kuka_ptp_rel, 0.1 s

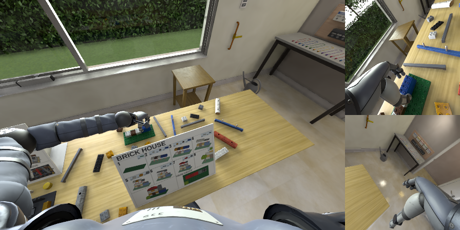R joints -7 125 -9 68 111 -55 29, 477 -698 487, 0 0 -100, 69 -72 0, 96, tips 15 -12 123, 21 106 124, 4 106 125, -13 107 122, -28 104 102. L joints 60 48 -91 103 31 -47 60, 537 171 76, 1 -1 -100, -96 29 -1, 54, tips 15 -12 124, 24 -81 125, 6 -81 125, -10 -40 66, -21 -39 60. Torso joints 773. Base. Head 0 52. Camera 125 0 698, 62 0 -78, 0 -100 0

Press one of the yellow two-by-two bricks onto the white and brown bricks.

L: PTP_REL {A1 1.21, A2 0.54, A3 -1.34, A4 -0.54, A5 3.23, A6 3.38, A7 -5.15}
L: GRIP(54.1)
